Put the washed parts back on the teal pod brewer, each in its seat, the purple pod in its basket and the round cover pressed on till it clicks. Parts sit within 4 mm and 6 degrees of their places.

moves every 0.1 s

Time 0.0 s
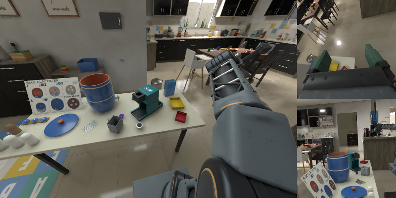C538 R596548351578542547542521412094e527541249

R500500500500500500460
R491505501500499500460
R477512502499496500460
R463519503498494500500
R454524504497492501500
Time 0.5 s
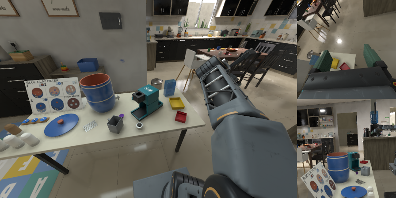C538 R585553352575543551547519414083e527542245

R449527505497491501460
R447527505497491501460
R447527505497491501460
R447528505497491501468
R447528505497491501500
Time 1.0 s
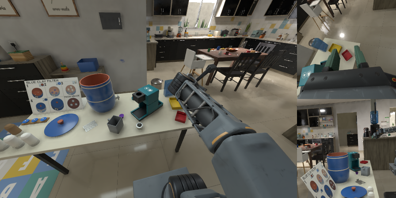C538 R557567354566546559560515422038e535544240

R447528505497491501500
R447528505497491500500
R447528505497491500500
R447528505497491500500
R447528505497491501500
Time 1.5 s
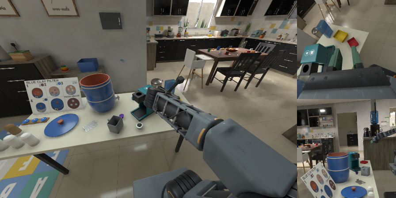C538 R530581356556549567572512431028e542542248

R446528505497491500500
R446528505497491500500
R447528505497491500500
R447528505497491500500
R446527505497491500500
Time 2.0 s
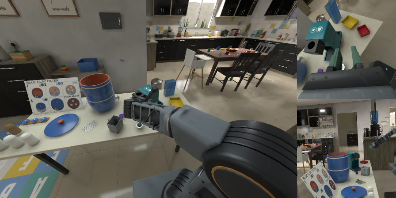C538 R502595358546551572581508442028e535539263

R446527505497491500500
R446528505497491500500
R446528505497491499500
R446528505497491499500
R446527504498491499500
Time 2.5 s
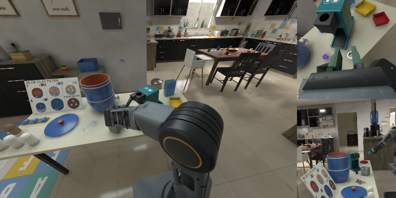C538 R477608360537554576589504454028e519541276

R446528504498491500500
R446529505497491500500
R449530506497491499500
R452533507498492499500
R462534509498493499500
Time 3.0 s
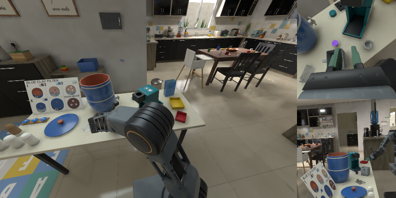C538 R451623362527556578594501467028e500550286

R475532510499495500500
R487522508499497500500
R495511504
hold
hold
R500501500
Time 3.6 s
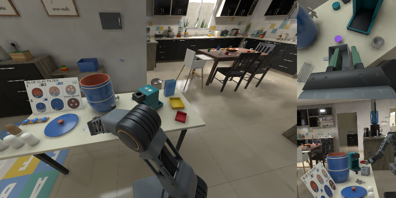C538 R444633365523557578596500472028e492555290

R501509499501499501500
R502518498
R501523498
R500521500
R500513500
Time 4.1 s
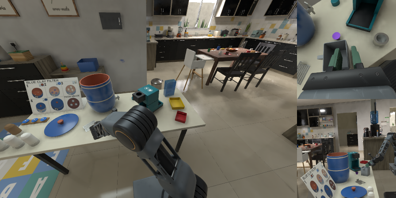C538 R444641364522557579596501472028e490558291

hold
hold
R500500500500500500472
hold
hold
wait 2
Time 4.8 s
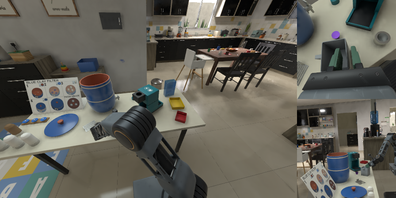C538 R444642364522557579596501472022e489558292

hold
hold
hold
hold
hold
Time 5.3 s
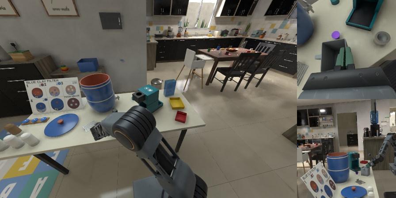C538 R444642364522557579596501472002e489558292

R500488501500499501500
R500478502499497501500
R500478504497493501500
R499486507494488501500
R499491509493485501500
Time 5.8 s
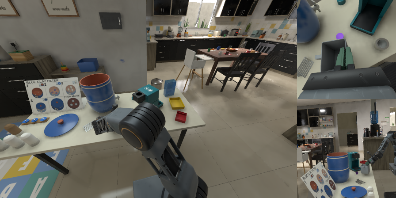C538 R444634366512562578599501485002e495554290

R499492510493483501500
R498495510493481501500
R498496509494480501500
R498497508496480501500
R499499507497481501500
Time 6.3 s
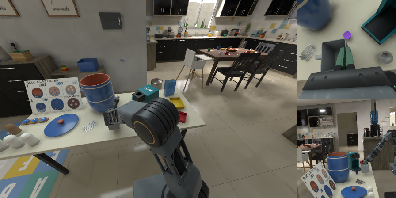C538 R443632371485570570598502519002e503549290

R498500506498481501500
R498501505499480501500
R498501504500480501500
R498501504501481502500
R498502503501484502500
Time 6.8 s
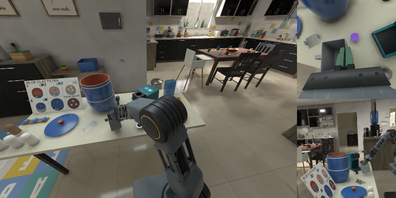C538 R442633373463570561587504548002e508548292

R499502502502487501500
R499502502502489501500
R499502501502489502500
R499503502504486503500
R499503503506483504500
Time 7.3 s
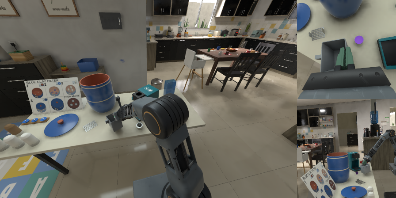C538 R441634374448567553574504568002e510549295

R499504503507483505500
R498507502507483505500
R498511501505486504500
R499515501503491502500
R500514500502495501500
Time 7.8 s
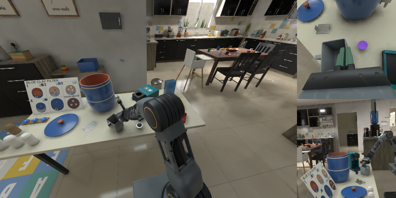C538 R440640375430557543553501585002e509552301

R500511500501498500526
R500506500
R500502500
hold
hold
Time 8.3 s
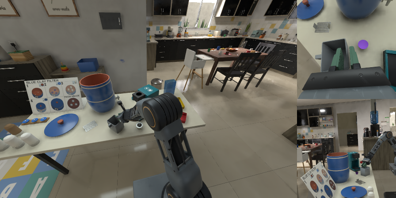C538 R440642375430557543552500585024e509554303

hold
hold
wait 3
R500485499500501500500
R499471499499502500510
R497467497500507500500
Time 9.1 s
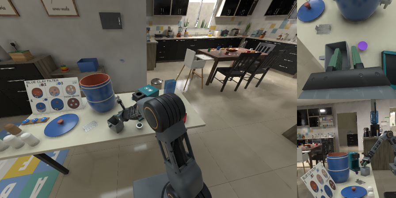C538 R440638375430557543553500585028e510551300

R495474496499513499500
R494481492496517498500
R494485491494517497500
R494490492494515496500
R495493493495513497500
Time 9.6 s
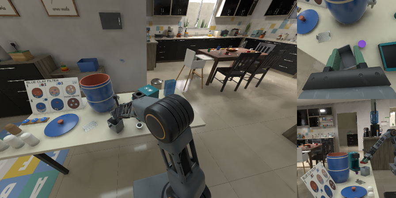C538 R437626371446563556573503568038e511547291

R496495493496513498500
R495495493496515498500
R494495492497518497500
R493496490497520497500
R493497490497520498500
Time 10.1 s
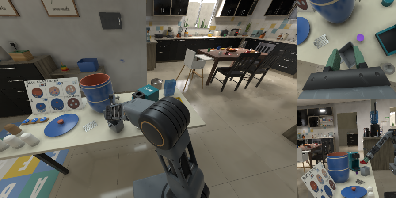C538 R435624367467569564590503544038e508547287

R494499491498520498500
R494500491499520498500
R494500491500520498500
R494502491501519498500
R494504491503519499500
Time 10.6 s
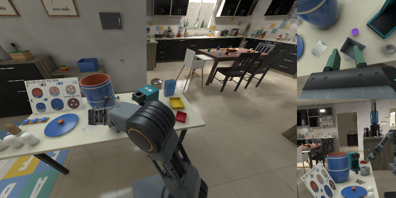C538 R432623363491571570599501512038e499550287

R495504491504520499500
R495505491504520499500
R495506492504519498500
R496507492506519498500
R496508493507519499500
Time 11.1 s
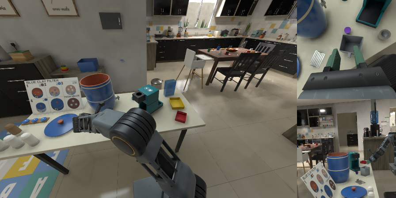C538 R429626358521564574597499474038e488557288

R497510494507518499500
R498513496506517499500
R501517499504514499500
R502520502501509499500
R502515503500505500500
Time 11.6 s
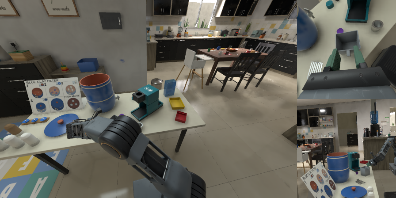C538 R429634356541557571586500449038e478568290

hold
hold
hold
R501506500
R501512500500500499500
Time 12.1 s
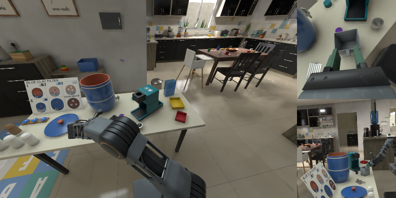C538 R429636357542558570585501448038e477569291

R501516501
R501515501
R501515501500499500500
R500515500
R500516500
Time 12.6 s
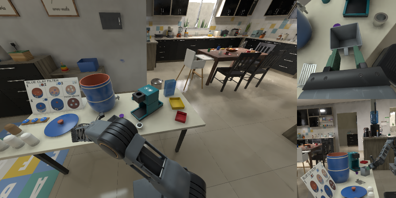C538 R429644357543557570585500448038e475572292

R500515500
R500509500
hold
hold
R500500500500500500462
hold
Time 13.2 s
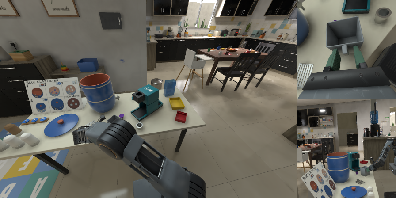C538 R429648357542557570586500448038e474574293

hold
hold
hold
hold
hold
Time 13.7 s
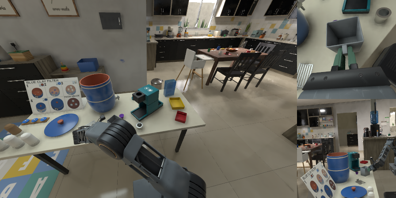C538 R429648357542557570586500448011e474574293

hold
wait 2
R501485501
R502472502500501500500
R506469505500502500500
R511477510500503500500
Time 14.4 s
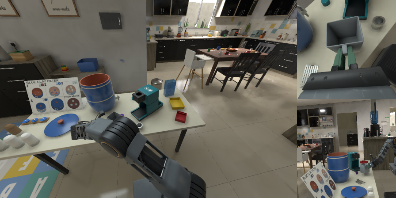C538 R430640358543557570585500447011e476570292

R521486520500505500500
R531493530501508500500
R538498537501510500500
R540499539500510500500
R541501539500510500500
